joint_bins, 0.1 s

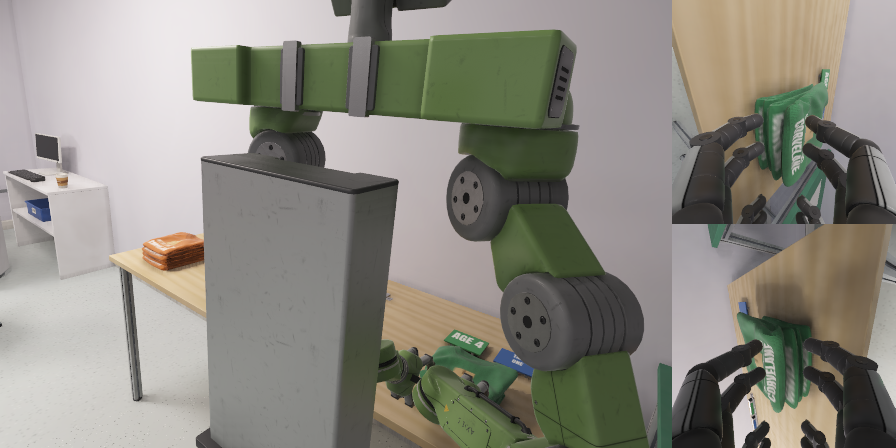R joints -53 -53 11 117 109 63 64, 318 -153 110, 79 -3 -61, -61 2 -79, 45, tips 18 -31 146, 18 30 147, -18 31 146, -18 -30 146. L joints -78 -41 37 88 101 90 59, 323 -21 111, 79 -3 -61, 61 -2 79, 46, tips 18 31 146, 18 -31 147, -18 -31 147, -18 31 146. Torso joints 842. Base. Camera -467 -334 733, 77 57 -29, 61 -79 6

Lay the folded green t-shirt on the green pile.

128 128 128 128 128 128 128 92 128 128 128 128 128 128 128 128 128 128 128 128 129 127 129 129 130 129 125 93 128 128 128 128 128 128 128 128 128 128 128 128 128 128 128 128
